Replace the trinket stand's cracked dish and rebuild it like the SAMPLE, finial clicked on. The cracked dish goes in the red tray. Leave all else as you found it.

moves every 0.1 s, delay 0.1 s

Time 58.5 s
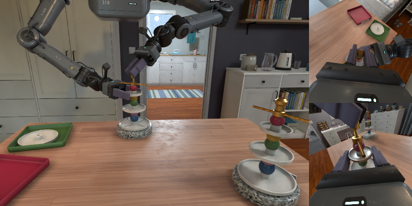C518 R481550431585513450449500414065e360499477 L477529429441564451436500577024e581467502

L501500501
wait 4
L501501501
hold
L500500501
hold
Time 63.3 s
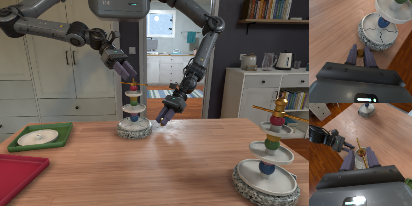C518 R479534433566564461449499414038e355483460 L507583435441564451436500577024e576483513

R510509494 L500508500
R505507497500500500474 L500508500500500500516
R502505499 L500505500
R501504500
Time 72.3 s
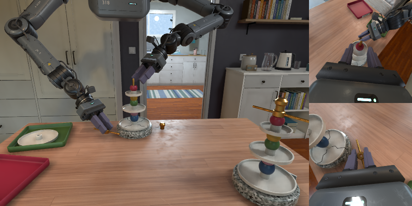C518 R457581414566564461449500414023e356491467 L483537435441564451436500577043e584468510

R500508500 L494505494
R500510500 L490508491
R500509500 L488510490
R500508500 L491509493
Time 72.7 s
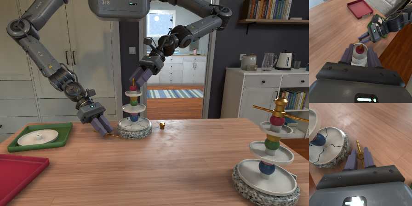C518 R457585414566564461449500414023e358492468 L479540431441564451437500577043e581472506

R500508500500500501515 L496508496500499500469
R501505501 L498506498
L499503499
hold
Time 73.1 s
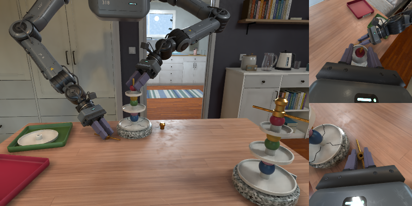C518 R457587414566564461450500414030e360493468 L478543430441564451436500577043e579473504

hold
L500500500
hold
hold
hold
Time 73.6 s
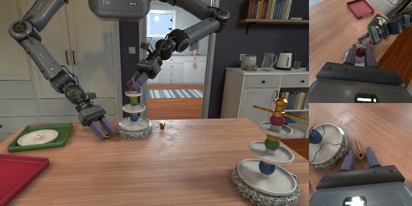C518 R457587414566565461449500414038e360493468 L478543430441564451436500577027e579473505

R496493502 L500490500
R492485505 L500478500
R491479507 L500463500
R494474511500500499491 L500455500
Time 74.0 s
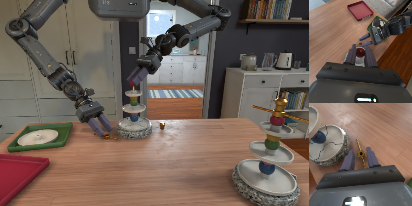C518 R454582416566565461449500414038e354490468 L478533430441564451436500577027e581469504

R500467515 L503465499
R506462519 L504483497
R510457521 L510500493
R513454522 L517514489
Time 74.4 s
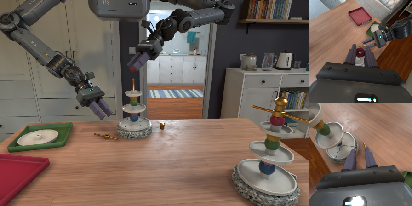C518 R456565424566564461449500414029e345484470 L481524429441565451436500577027e584465504

R520455521 L524526485
R527458519 L527534483
R534464515e513501487 L524541485
R537471511e521505485 L519546488
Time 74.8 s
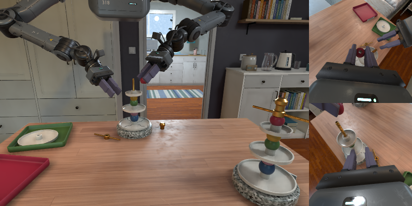C518 R467546432566564461449500414029e346482467 L491539422441565451436500577027e583468506

R530480506e520507489 L515548490
R520490504 L514549492500500500500
R509496501 L513548492
L513548492
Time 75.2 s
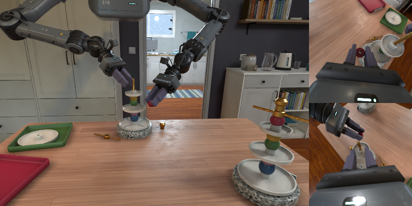C518 R477540434566564461449500414029e352485464 L498561418441564451436500577027e577476504

L512547493
L511543493
L509531494
L505519497
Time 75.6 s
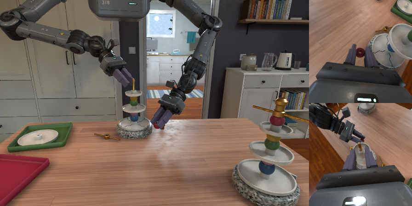C518 R476540434566564461449500414029e352485464 L502579415441564451436500577027e568484501

L503509499
hold
hold
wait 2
R503502498 L500504500
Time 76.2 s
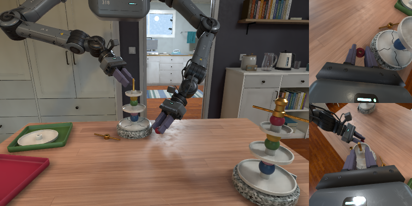C518 R476540434566564461449500414029e352485464 L503581414441564451436500577027e567485500

R507505496 L501509500
R512508494 L501510500
R514510493 L500509500
R510509494 L500508500
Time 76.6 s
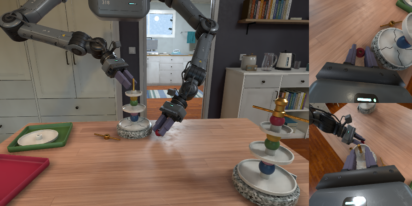C518 R480543432566564461449500414029e357487462 L503585414441564451436500577027e564487500

R505507497500500501483 L500508500500500500516
R502505499
R501503500 L500501500
hold
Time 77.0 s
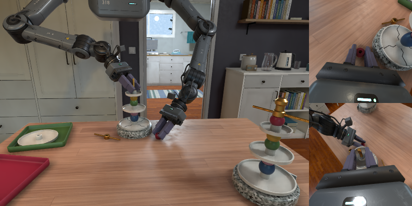C518 R483546431566565461449499414022e359488462 L503587414441564451436500577027e563488499

hold
hold
hold
hold
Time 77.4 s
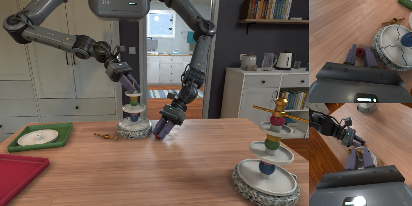C518 R482546431566564461449499414021e359488462 L503587414441564451436500577037e563488499

hold
hold
R500496501 L504493503
R500488501 L507485507
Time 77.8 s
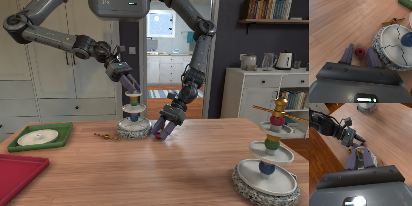C518 R482545431566565461449499414021e359488462 L504586415441564451436500577043e564487500

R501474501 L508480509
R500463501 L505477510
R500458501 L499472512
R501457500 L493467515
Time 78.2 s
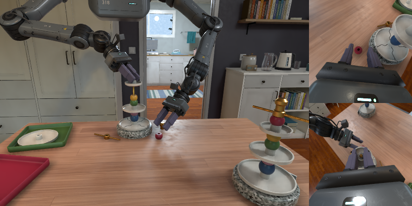C518 R482531431566565461449499414021e357483459 L506575419441564451436500577043e574481505

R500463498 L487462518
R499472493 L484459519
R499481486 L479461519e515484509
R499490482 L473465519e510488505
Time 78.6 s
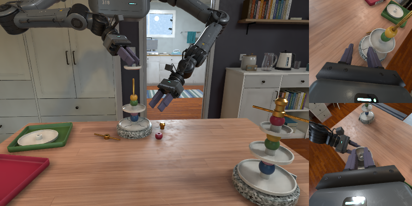C518 R482518428566565461449500414022e358478454 L499558428441565451436500577043e582473511

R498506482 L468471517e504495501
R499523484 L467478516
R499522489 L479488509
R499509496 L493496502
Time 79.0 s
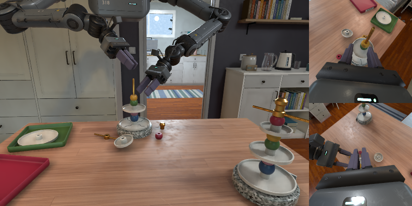C518 R482524421566565461449500414012e358479454 L486548434441564451436500577043e583472511

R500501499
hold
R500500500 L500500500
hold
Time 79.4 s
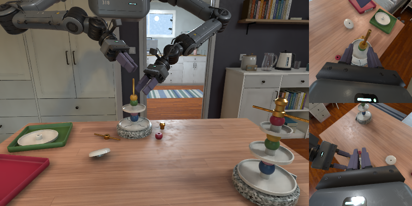C518 R482524421566565461449500414012e358479454 L486548434441564451436500577043e582472511

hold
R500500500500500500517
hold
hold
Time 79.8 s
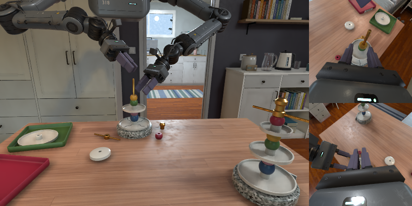C518 R482524421566565461449500414012e358479454 L486548434441564451436500577043e582472511

hold
hold
hold
hold
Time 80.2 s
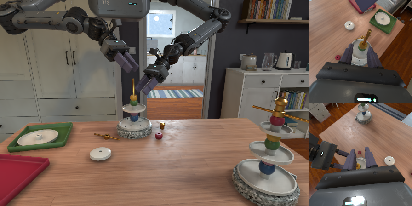C518 R482524421566565461449500414029e358479454 L486548434441564451436500577043e582472511

hold
hold
hold
R498505497500500499540 L495498502
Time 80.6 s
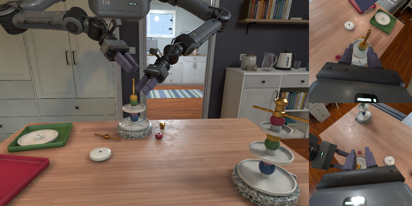C518 R482524421566565461449500414029e358479454 L486548434441564451436500577043e582472511

R495511492500501499540 L490496504
R489521486500501499540 L492497503
R486530480499501499540
R483535477499502498540
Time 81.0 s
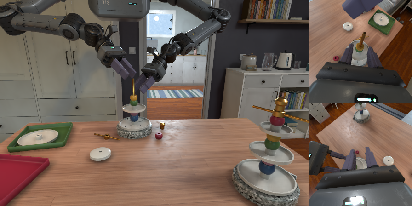C518 R478533414566563460448500414046e356481457 L483547435441564451436500577043e582473510

R483537475499503498540
R482538474498503498528
R483537475498502498500
R482538476499502498500
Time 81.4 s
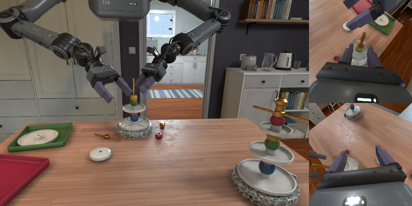C518 R470550403567561456445500416088e356484460 L483547435441564451436500577043e582473510

R482537475499502498500
R482537475499502498500
R482537474498503498500
R484535476
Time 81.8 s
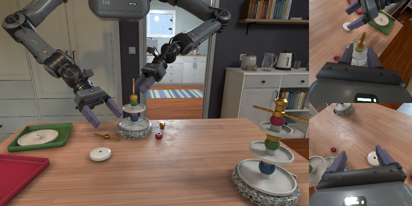C518 R462567391567557453442500418088e361489461 L483547435441564451436500577043e582473510

R485532479499502499500
R488523484
R493515491
R497507495499501500500
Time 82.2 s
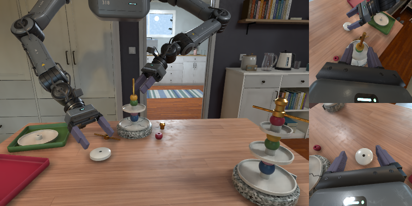C518 R457578384567556451441500419088e368492461 L483547435441564451436500577043e582473510

hold
hold
hold
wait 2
R501504499 L497502498
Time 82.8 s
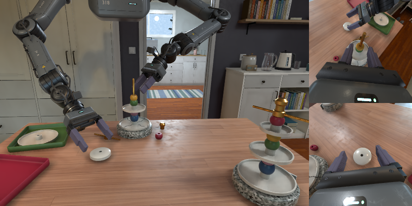C518 R457578384567556451441500420088e368492461 L483547435441564451436500577043e582473510

R503508498501500500500 L493505494
R505513496 L489508491
R506517495 L488510490
R505515497 L491510493
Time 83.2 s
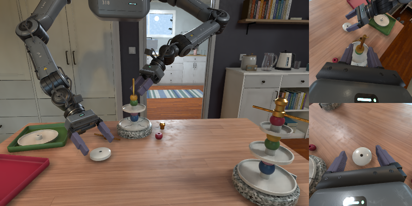C518 R458583383567556451441500420088e376494461 L480549432441564451436500577043e578476506

R503510498500500500460 L495508496500500500469
R500506499500500500460 L498505498
R500503500500500500460 L499503500
hold
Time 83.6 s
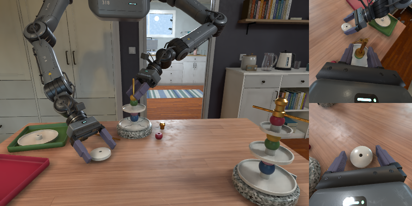C518 R459587382567556451441501419088e380495461 L478553430441564451436500577043e576478505

R500501500500500500460
R500500499500500500460
R500500500500500500490
R500500500500500500490
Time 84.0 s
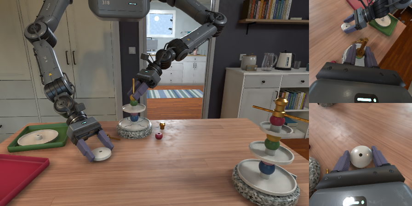C518 R459587382567556451441501419065e380496461 L478553430441564451436500577027e576478505

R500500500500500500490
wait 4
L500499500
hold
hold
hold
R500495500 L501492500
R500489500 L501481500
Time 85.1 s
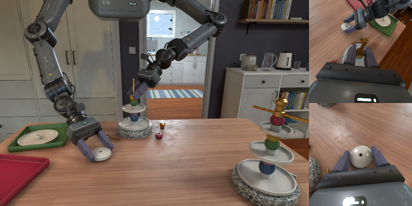C518 R459587382567556451441501419065e379495461 L478552430441564451436500577027e577477505

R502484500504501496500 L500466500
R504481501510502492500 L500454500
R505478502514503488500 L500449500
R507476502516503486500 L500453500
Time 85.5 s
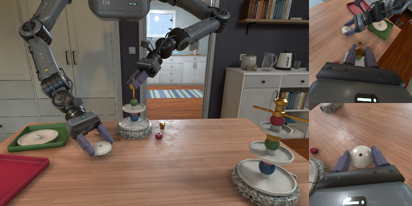C518 R461579382570555455439514422065e373493460 L478536430441564451436500577028e581470505

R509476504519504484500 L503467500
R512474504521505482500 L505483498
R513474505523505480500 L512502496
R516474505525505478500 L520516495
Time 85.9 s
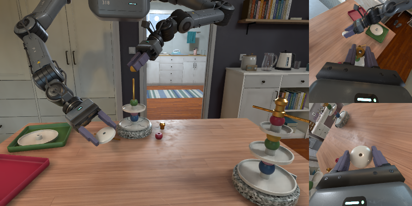C518 R465568384581547466443551436065e371492460 L480524430441564451436500577027e584465505

R519474506526505478500 L527529494
R519475507527505477500 L532537492
R520476507528506476500 L530542492
R520477506528506477500 L527545494e497509503
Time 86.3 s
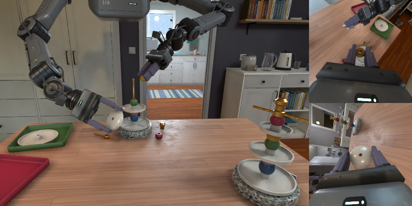C518 R473556387592529475464588470065e376495461 L492537427441564451436500577027e585468510

R520479506527506477500 L524547494e494511500
R519481505527506477500 L524547494e491514499
R518484505527506477500 L524547495
R517486504525506478500 L524546495
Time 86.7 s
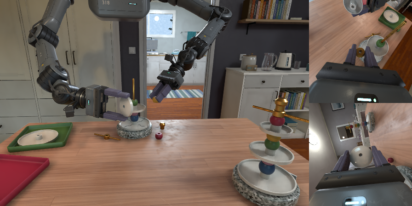C518 R482547389596506473497599514065e384500466 L503558424441564452436500577027e581474510

R514488503523505480500 L523545494
R512490502522505481500 L520541494
R510492501520505483500 L515530496
R509494502517504485500 L510519498
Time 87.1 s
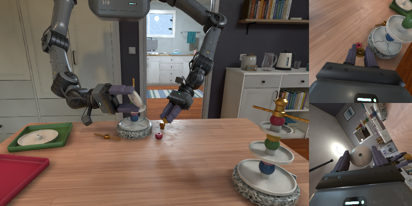C518 R488542391593488464529584547065e392505473 L513577422441564451436500577027e575481507

R507496501514503488500 L505509499
R505497500511502491500
R502498499506501495500
hold
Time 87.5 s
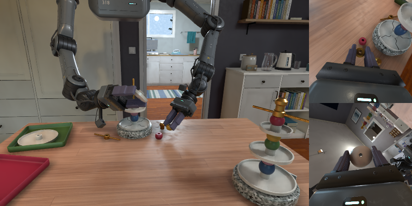C518 R491541391588481458544567560065e397507476 L515581422441564451436500577027e574482507

hold
L500500500
L500501500
L501507500
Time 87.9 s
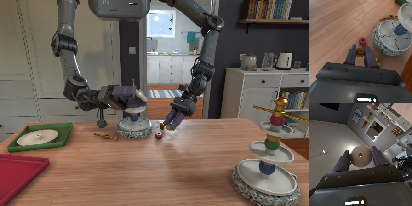C518 R490541391588480457544566561065e397507476 L515581421441564451436500577027e574482507

L501513501
L501514501
L501512500500500500516
L501507500
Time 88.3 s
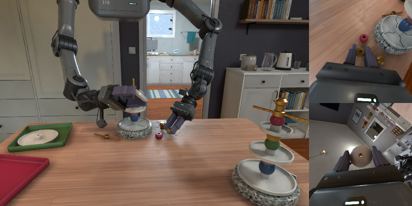C518 R490541391588481457544566561065e397507476 L515587422441564451436500577027e570485505

hold
L500500500
hold
hold
hold
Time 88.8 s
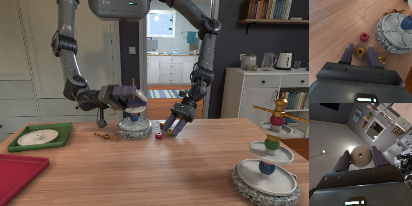C518 R490541391588481457544566561065e397507476 L515587422441564451436500577043e570485505

hold
L504493503
L507485506499500500500
R501500501 L507482505498500503500
L503481501497500507488
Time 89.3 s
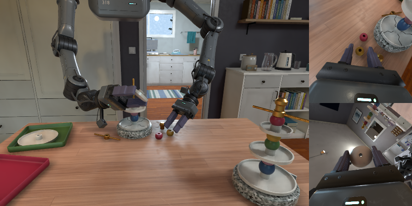C518 R491541391588481457544566561065e397507476 L517582423440563450436500577043e575482508

L499473497495499511500
L495464492493499514500
L490453484493499516500
L485445477492499517500
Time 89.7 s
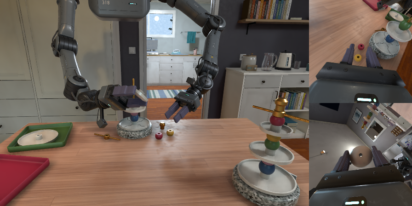C518 R490541391588481457544566561065e397507477 L515566420430545444436494576031e578480513

L480442472491499517500
L476443469491499518500
L474448468492499518500
L475457470492499517500
